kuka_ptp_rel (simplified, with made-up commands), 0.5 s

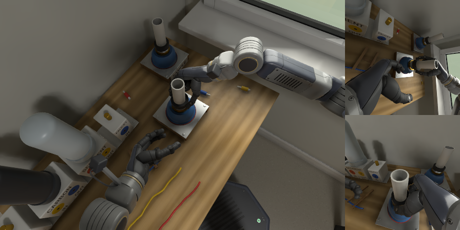R joints 48 53 -76 101 66 -60 34, 486 -34 121, -19 55 -82, 95 33 0, 35, tips 16 13 125, 15 81 126, 7 44 63, -10 43 56, -22 42 51. L joints 85 68 -111 130 65 -33 111, 377 69 160, 7 -98 -20, -75 -18 64, 72, tips 15 -3 124, 24 -90 125, 6 -90 125, -10 -40 66, -21 -39 60. Torso joints 593. Base. Camera 226 90 654, 38 -13 -91, -49 -87 -9

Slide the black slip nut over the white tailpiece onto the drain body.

R: PTP_REL {A1 0.00, A2 -0.06, A3 -0.04, A4 -0.04, A5 -0.04, A6 0.06, A7 -0.05}
R: GRIP(48.4)
R: SET_thumb({thumb_x 0.4, thumb_y -13.7, thumb_z 0.1})
R: SET_index({index_x -0.1, index_y 11.8, index_z 0.1})
R: SET_middle({middle_x 0.0, middle_y -0.6, middle_z 4.5})
R: SET_ring({ring_x 0.1, ring_y -2.7, ring_z 3.3})
R: SET_little({little_x -0.4, little_y -0.5, little_z 1.8})
L: PTP_REL {A1 0.01, A2 -0.02, A3 -0.01, A4 0.03, A5 -0.06, A6 -0.02, A7 0.03}
L: GRIP(73.0)
